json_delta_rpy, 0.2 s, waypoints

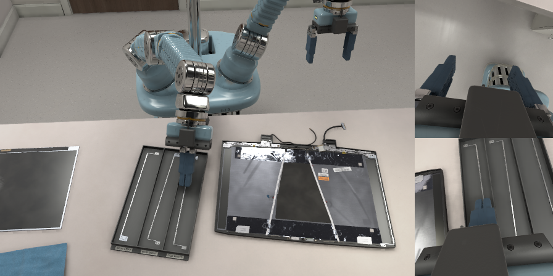R 766 -89 22, 70 -19 -69, -26 -97 0, 1. L 459 321 75, 25 0 -97, -1 -100 0, 90. Camera 1211 -85 716, -62 6 -78, 12 99 -1

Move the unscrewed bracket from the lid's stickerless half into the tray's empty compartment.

{"right": {"rotation": {"roll": 0.0, "pitch": -0.1, "yaw": 0.0}, "grip": 0.09}, "left": {"position": {"x": 0.0, "y": 0.1, "z": 0.0}}}
